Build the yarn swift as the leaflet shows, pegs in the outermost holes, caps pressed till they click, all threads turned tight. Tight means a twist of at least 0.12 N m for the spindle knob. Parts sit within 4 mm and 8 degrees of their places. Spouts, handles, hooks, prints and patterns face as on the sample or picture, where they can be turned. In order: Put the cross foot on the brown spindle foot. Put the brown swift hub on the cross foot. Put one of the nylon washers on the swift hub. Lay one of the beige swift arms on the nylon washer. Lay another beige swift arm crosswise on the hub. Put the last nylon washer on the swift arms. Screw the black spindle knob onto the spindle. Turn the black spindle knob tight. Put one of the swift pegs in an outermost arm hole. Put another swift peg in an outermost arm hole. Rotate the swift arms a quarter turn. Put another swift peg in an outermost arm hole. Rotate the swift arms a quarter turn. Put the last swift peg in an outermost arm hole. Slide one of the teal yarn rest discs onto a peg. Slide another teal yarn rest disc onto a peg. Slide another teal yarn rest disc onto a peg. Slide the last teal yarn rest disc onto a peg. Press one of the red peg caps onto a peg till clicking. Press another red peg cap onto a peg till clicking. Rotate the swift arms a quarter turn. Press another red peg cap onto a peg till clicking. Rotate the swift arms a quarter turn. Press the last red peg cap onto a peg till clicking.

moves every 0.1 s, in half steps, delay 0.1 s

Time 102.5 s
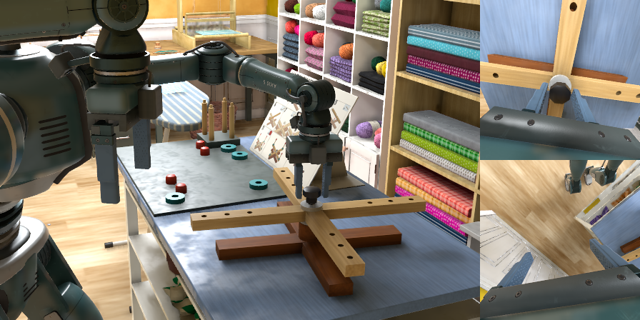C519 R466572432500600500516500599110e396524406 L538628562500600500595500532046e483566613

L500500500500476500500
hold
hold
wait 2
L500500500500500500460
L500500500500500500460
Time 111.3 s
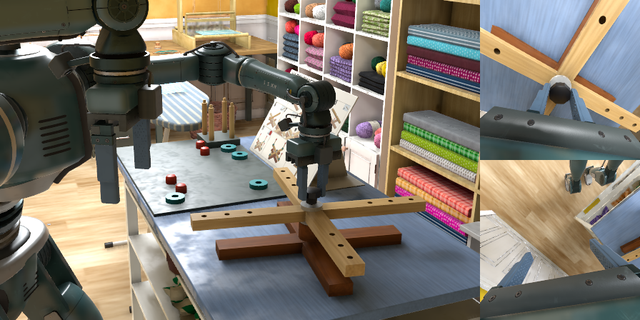C519 R466572432500600500516500599110e396524406 L538628562500600500587500549038e483567613

L500500500500508500500
L500500500500546500500e498492500
L500502500500588498500
L500502500500606498500
L500504500500610500500
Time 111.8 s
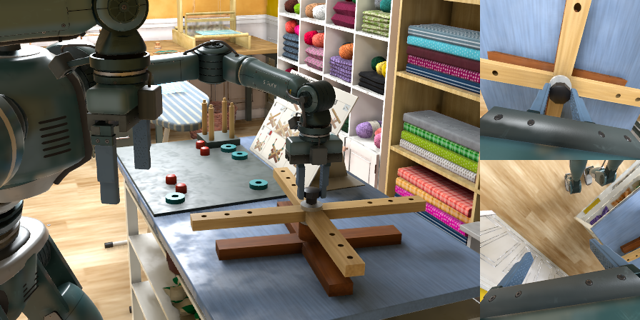C519 R466572432500600500516500599110e396524406 L538628562500600500600500498037e483566613

L500504500498610499500
L500504500498612499500
L500506500500612498500
L500506500498612499500
L500506500498612499500
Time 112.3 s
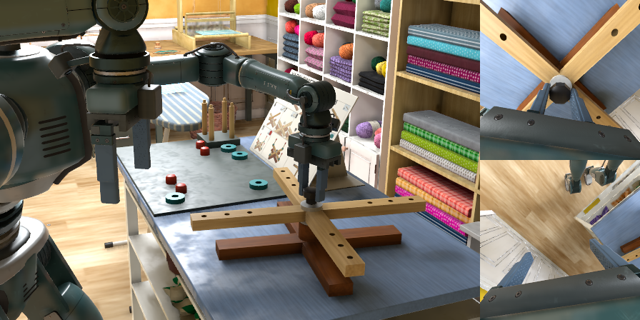C519 R466572432500600500516500599110e396524406 L538628562499600501551501414037e483567612

L500508500498612499500e497500505
L500508500498612499500
L500508500498612499500
L500510500498612500500
L500510500498612500500
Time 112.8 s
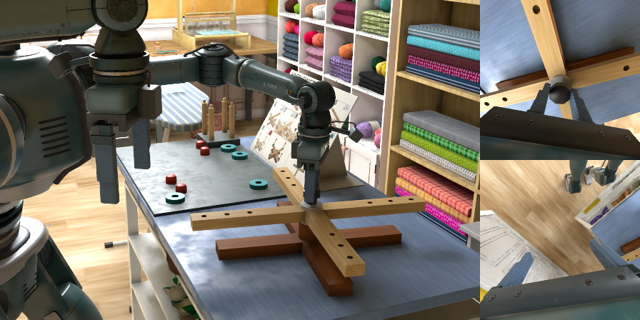C519 R466572432500600500516500599110e396524406 L538628562500600501452501412037e483568612

L500512500498612500500
L500512500498604500500
L500512500498568500500
hold
hold
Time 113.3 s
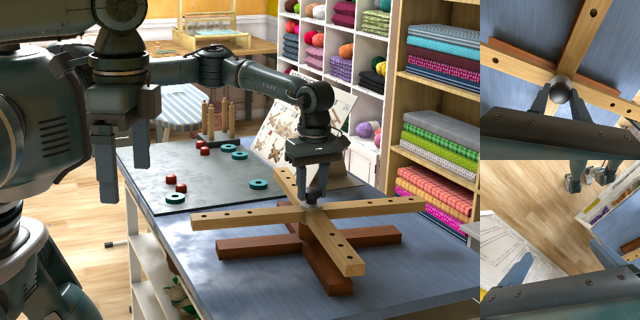C519 R466572432500600500516500599110e396524406 L538628562501600501406501465037e483568613

hold
L500512500499546502500
L500512500499584502500
L500512500498564500500e499498502
Le499498502
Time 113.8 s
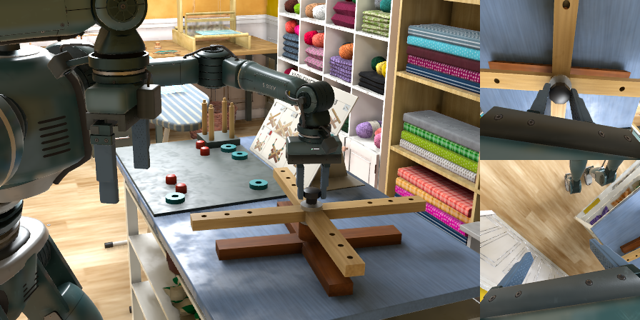C519 R466572432500600500516500599110e396524406 L538628562501600501400501501037e483569613

L500512500499504502500
hold
hold
L500512500499544502500
L500512500499582502500
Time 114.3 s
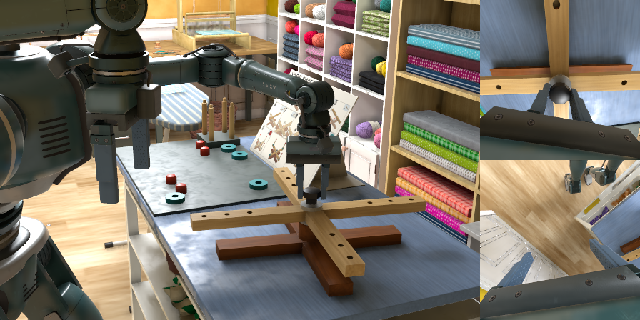C519 R466572432500600500516500599110e396524406 L538628562501600501402501518037e483568613

L500512500499562502500
L500512500499524502500
hold
hold
L500512500499544502500
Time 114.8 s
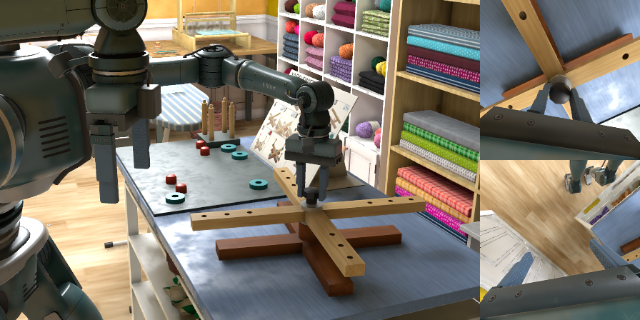C519 R466572432500600500516500599110e396524406 L538628562501600500411501545037e483568613

L500512500499584502500
L500512500500564502500
L500512500500524502500
hold
hold
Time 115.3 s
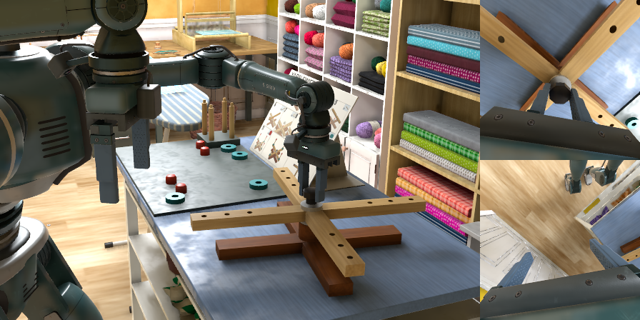C519 R466572432500600500516500599110e396524406 L538628562501600500436500577037e483569613

L500512500500544502500
L500512500500584502500
L500512500500564502500
L500512500500524502500
hold
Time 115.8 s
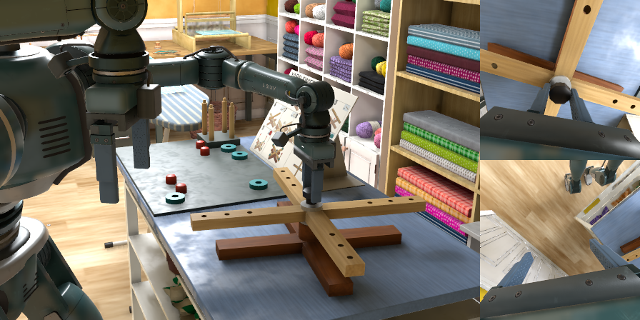C519 R466572432500600500516500599110e396524406 L538628562501600500472500596037e483569613

hold
L500512500500546500500e500498500
L500512500500584500500
L500512500500564502500
hold
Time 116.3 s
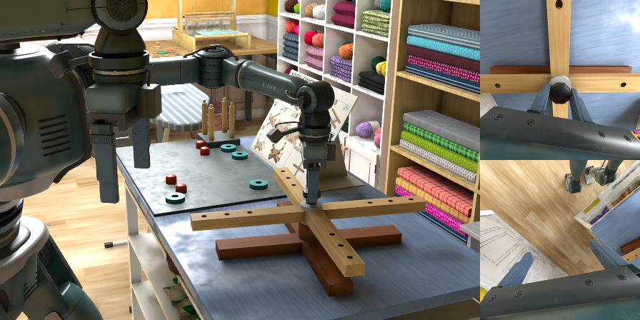C519 R466572432500600500516500599110e396523406 L538629562501600500509500600037e483569613

L500512500500504500500
hold
hold
L500512500500544500500
L500512500500582500500
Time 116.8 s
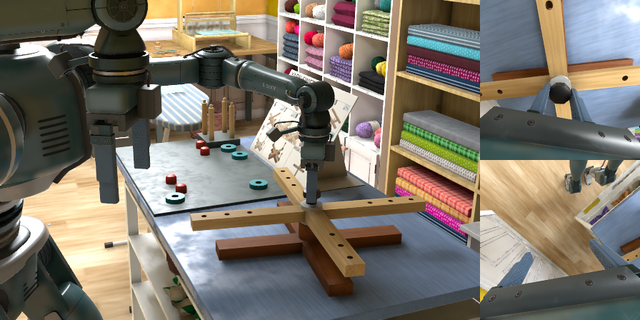C519 R466572432500600500516500599110e396523406 L538629562501600500526500597037e483569613

L500512500500564500500
hold
hold
hold
L500512500500500500510
L500512500500500500509
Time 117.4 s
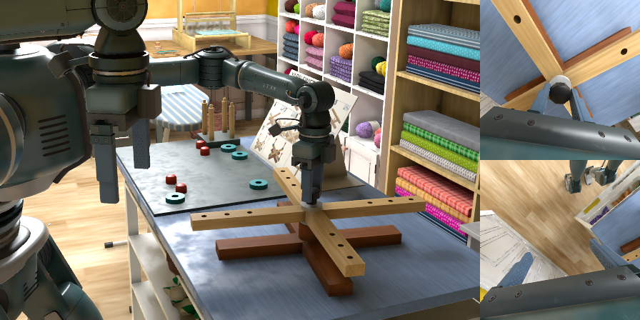C519 R466572432500600500516500599110e396523406 L538629562500600500552500585037e483569613

hold
hold
L500498500500476500500
L500498500500434500500
L500500500500406500500
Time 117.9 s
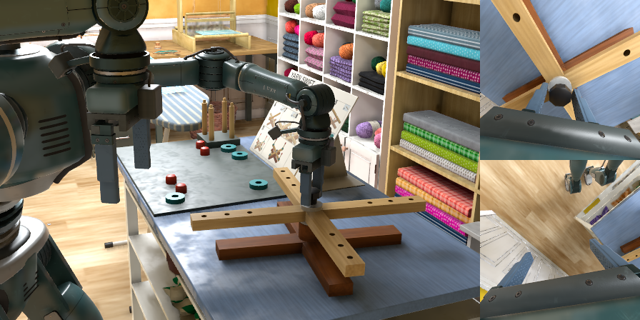C519 R466572432500600500516500599110e396523406 L538630562500600500541500591046e483570613

L500500500500396500500
L500498500500394500500
Re498500500 L500498500500394502500e500492498
L500500500500396502500
L500500500500396500500
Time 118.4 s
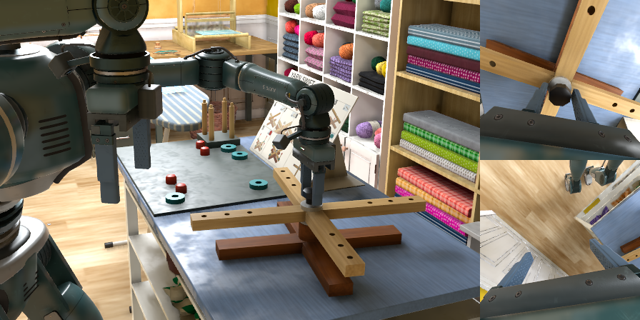C519 R466572432500600500516500599110e396523406 L538630562500600500458500591046e483569613

L500498500500396500500
L500498500500394500500
L500500500500394500500
L500500500500396500500
L500498502500396502500
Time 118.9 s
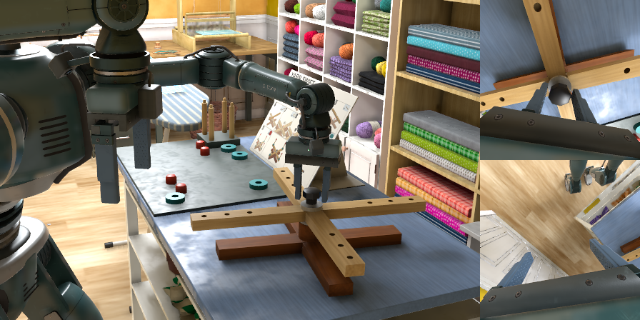C519 R466572432500600500516500599110e396523406 L538629562500600500400500507046e483569613

L500498502500396502500e503492495
L500500500500394500500
L500500498500394500500
L500500500500396500500
L500498500500396502500
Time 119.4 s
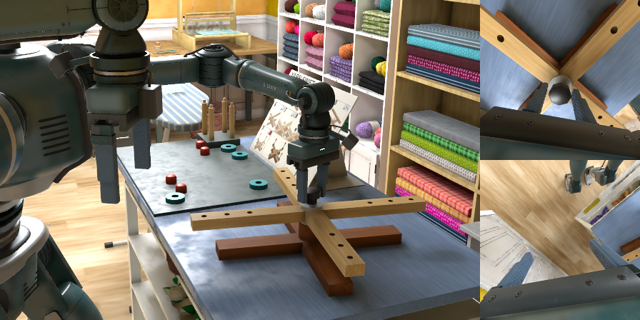C519 R466572432500600500516500599110e396523406 L538629562500600500431500428046e483568613

L500498500500396502500
L500500500502396500500
L500500500502396500500
L500498500500394500500e501490498
L500498500500394500500
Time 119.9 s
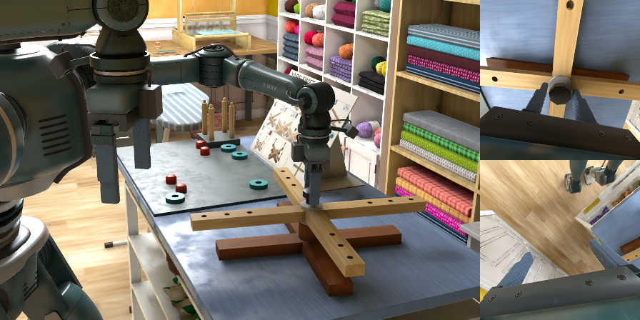C519 R466572432500600500516500599110e396523406 L538629562500600500529500404046e483567613

L500498500500396502500
L500500500500396502500
L500500500500396500500
L500500498500418500500
L500500500500460500500
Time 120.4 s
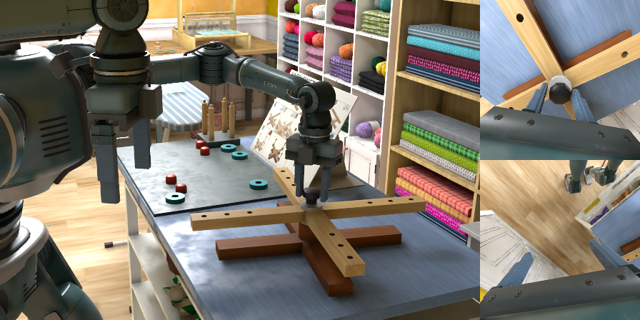C519 R466572432500600500516500599110e396523406 L538629562500600500594500467046e483567613

L500500500500488500500
hold
hold
L500500500500502500460
L500500500500502500460
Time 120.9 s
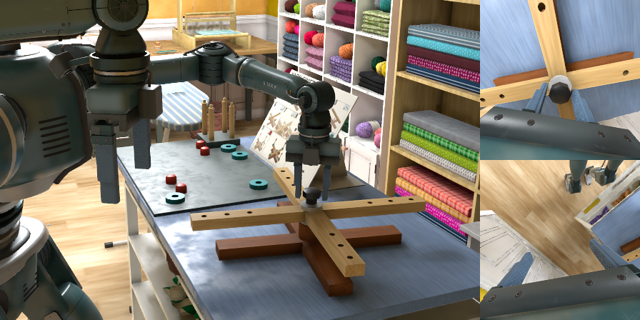C519 R466572432500600500516500599110e396524406 L538629562500600500597500477046e483567613

L500500500500500500460
L500500500500500500462
hold
hold
L500504500500524500500
L500508500500568500500
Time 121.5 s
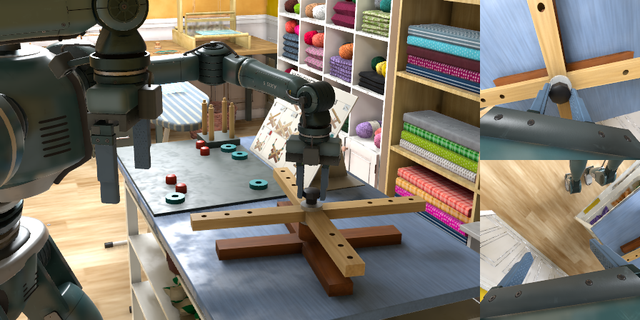C519 R466572432500600500516500599110e396523406 L538629562500600500596500471037e483567613

L500512500500576500500
L500512500500544500500
hold
hold
L500512500500546500500
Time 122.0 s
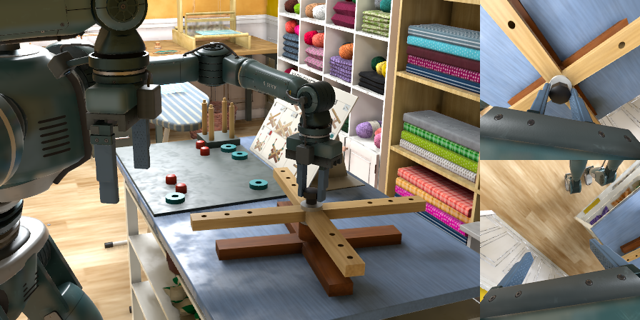C519 R466572432500600500516500599110e396524406 L538629562500600500580500440037e483567613

L500512500500584500500
L500512500500566500500
hold
hold
hold
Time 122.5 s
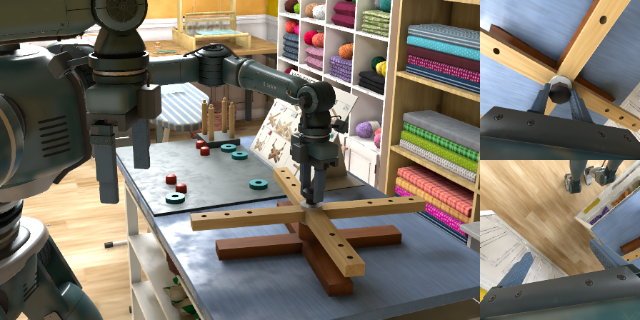C519 R466572432500600500516500599110e396524406 L538629562500600500550500413037e483568613

L500512500500546500500
L500512500500586500500
L500512500500566500500e500502500
L500512500500526500500e500500500
Le500500500
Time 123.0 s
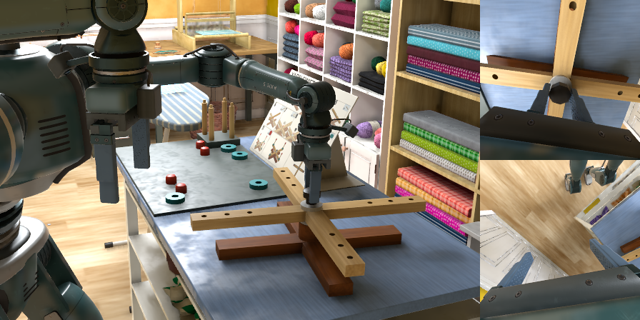C519 R466572432500600500516500599110e396523406 L538629562500600501511501401037e483567612

hold
L500512500498508500500
L500512500498546500500
L500512500500580500500
L500512500500562500500
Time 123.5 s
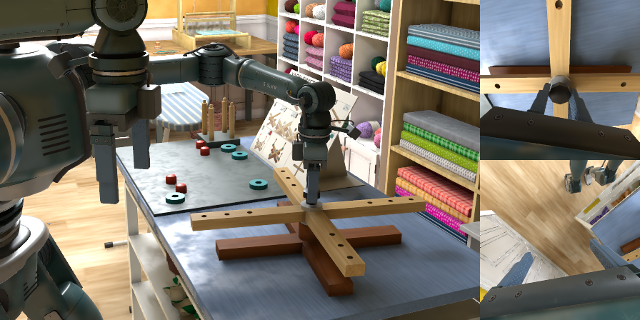C519 R466572432500600500516500599110e396523406 L538629562500600501489501401037e483567612

L500512500498526500500
hold
hold
L500512500498546500500
L500512500498584500500
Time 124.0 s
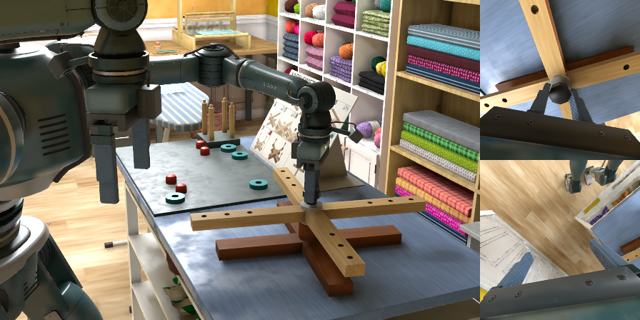C519 R466572432500600500516500599110e396523406 L538629562500600501459501409037e483568612

L500512500498566500500
L500512500498526500500
hold
hold
L500512500498546500500
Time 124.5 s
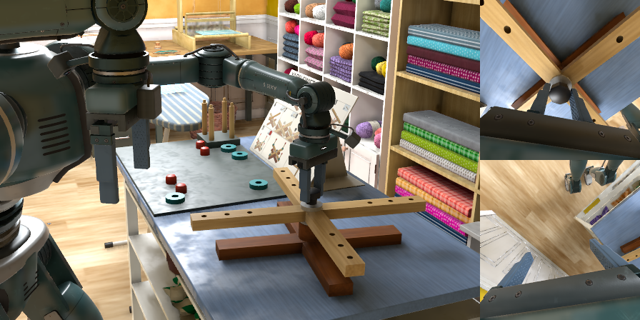C519 R466572432500600500516500599110e396523406 L538629562500600501434501425037e483568613

L500512500498584500500
L500512500498566500500
hold
hold
L500512500498502500500
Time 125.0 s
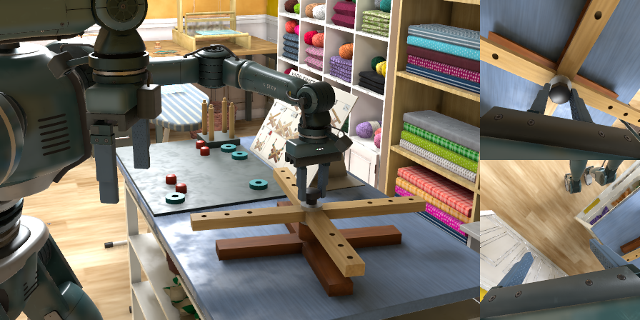C519 R466572432500600500516500599110e396523406 L538629562500600501410501457037e483569613

hold
hold
L500512500498546500500
L500512500498584500500
L500512500498564500500
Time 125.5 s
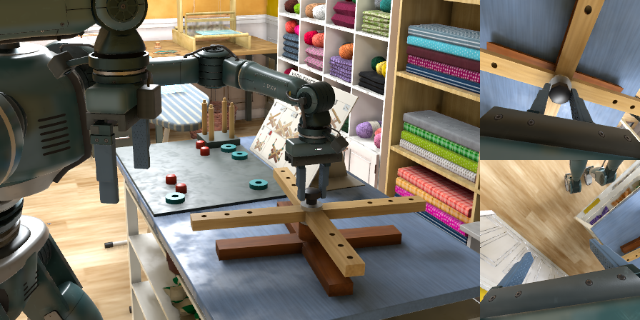C519 R466572432500600500516500599110e396523406 L538629562500600501401500487037e483569613

L500512500498526500500
hold
hold
Re500500502 L500512500498546500500e500498502
L500512500498584500500
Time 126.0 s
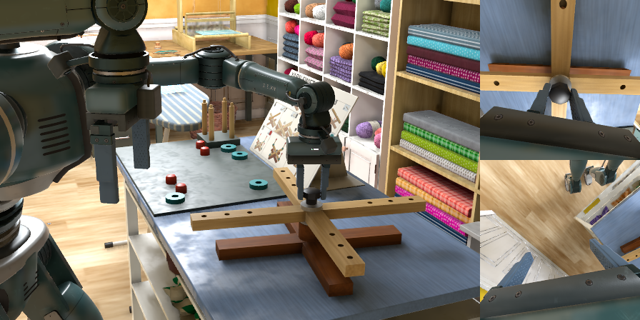C519 R466572432500600500516500599110e396523406 L538629562500600501400500502037e483569613

L500512500498564500500
L500512500498526500500
hold
hold
L500516500498514500500
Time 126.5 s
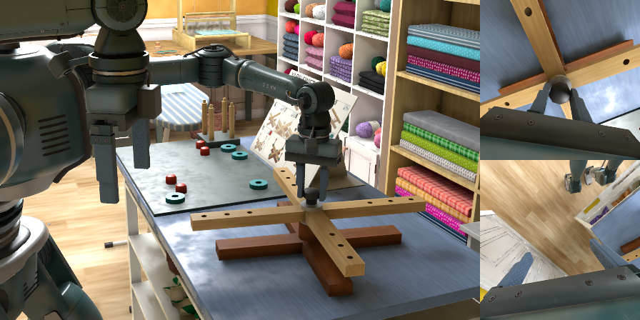C519 R466572432500600500516500599110e396523406 L538629562500600501407500538037e483568613

L500520500498526500500
L500520500498520500500
hold
hold
L500520500498516500500
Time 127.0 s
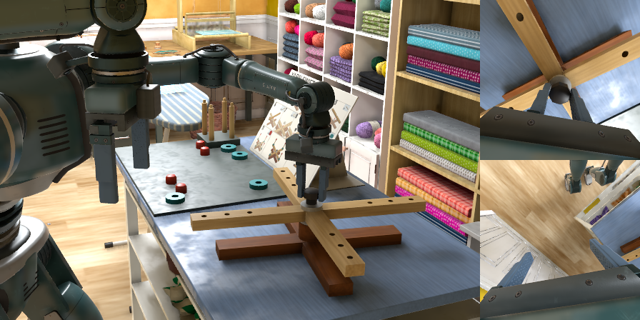C519 R466572432500600500516500599110e396523406 L538629562501600501412500548037e483568613

L500520500498528500500
L500520500500524500500
hold
hold
L500518500500506500513
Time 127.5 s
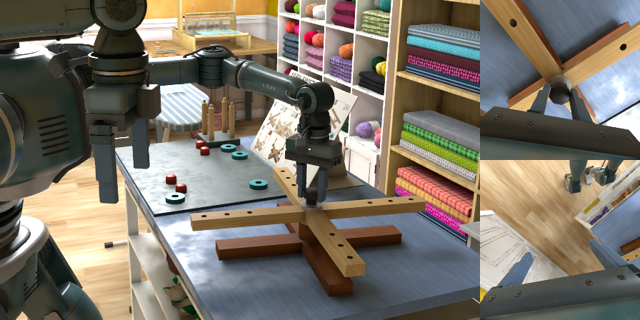C519 R466572432500600500516500599110e396523406 L538629562501600500418501557037e483569613

hold
L502510500500504500500
hold
L498496500
L500486500
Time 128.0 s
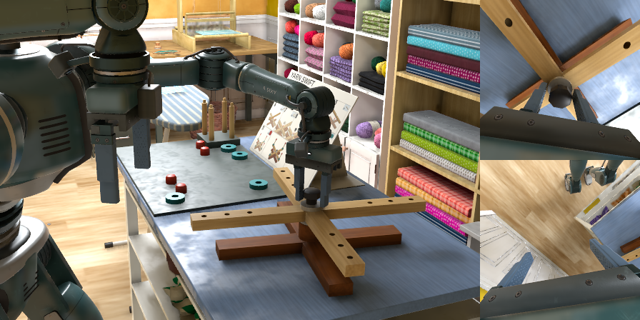C519 R466572432500600500516500599110e396523406 L538631562500600500419500559050e483570613

L500470500
L500450500
L500438500
L500446502
L500460500
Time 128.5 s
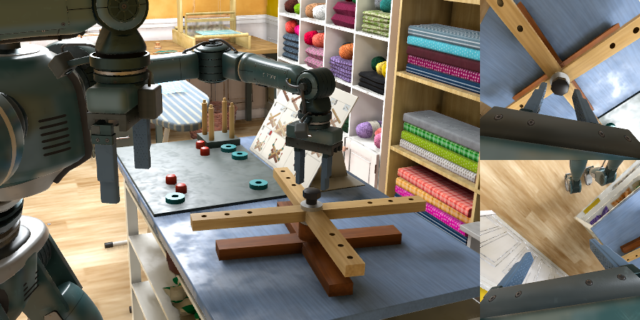C519 R466572432500600500516500599110e396523406 L538619562501600500420500559050e483564613

L500480500
L500494500
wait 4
L500502500
hold
hold
hold
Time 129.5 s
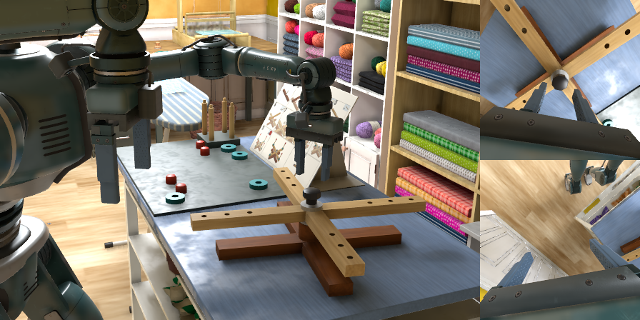C519 R466572432500600500516500599110e396523406 L538616562500600500419500559050e483563613

B499501500
B497504500
L500500500 B494510500
B491516500
B488521500
B485525500
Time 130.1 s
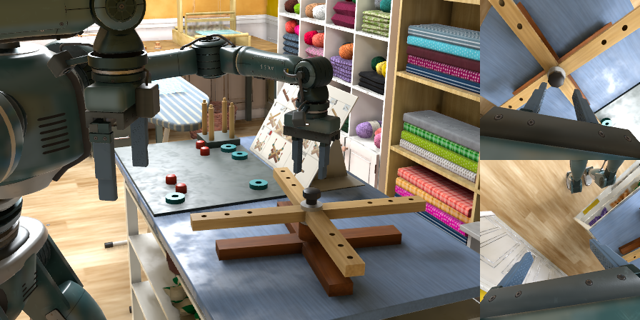C519 R464572437500600500516500599110e393523412 L536616567500600500419500559050e480563620

B483528500
B481532500
B480534500
B478536499
B478537499
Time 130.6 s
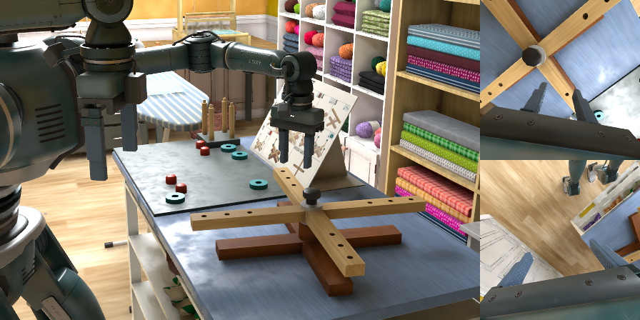C519 R457572455500600500516500599110e386523431 L528616585500600500419500559050e472563638

B478537500
B478537500
B479535500
B481532500
B483529500
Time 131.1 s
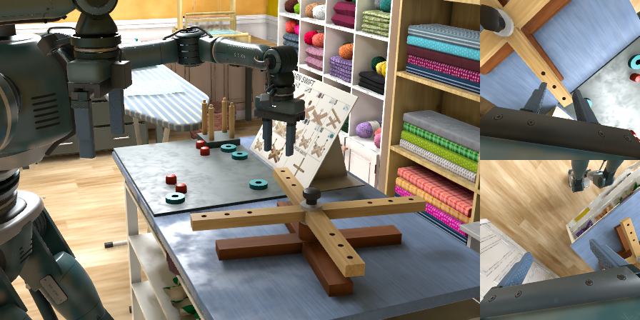C519 R448572476500600500516500599110e377523452 L520616606500600500420500559050e464563659

B484526500
B487522500
B490517500
B493512500
B496506500
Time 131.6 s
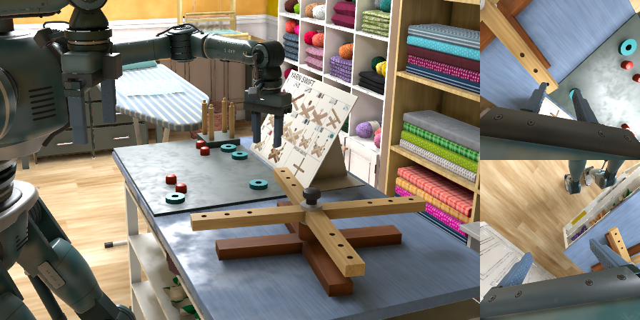C519 R443572489500600500516500599110e373523463 L515616619500600500420500559050e460563671

hold
hold
hold
hold
hold
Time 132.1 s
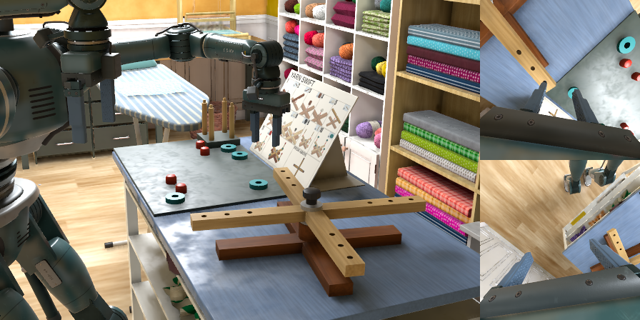C519 R443572490500600500516500599110e372523464 L514616620500600500420500559050e459563671

L498484507502500500500
L494468518503502497500
L483462548505502495500
L474470579509502494500
L467486597509502494500
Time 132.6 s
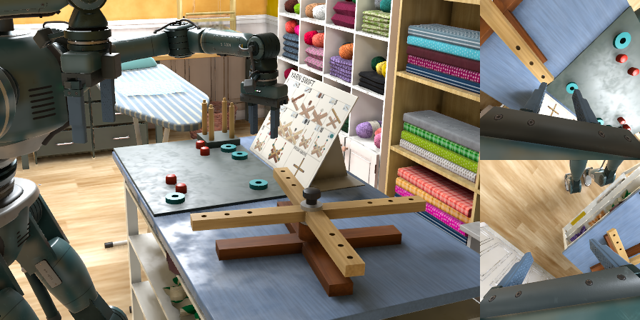C519 R443572490500600500516500599110e372523464 L513611624503600502420501560050e457561675

L464500604509504494485
L463508606509504494500
L464508604509502494500
L464506604509502496500
L464506604509502496500
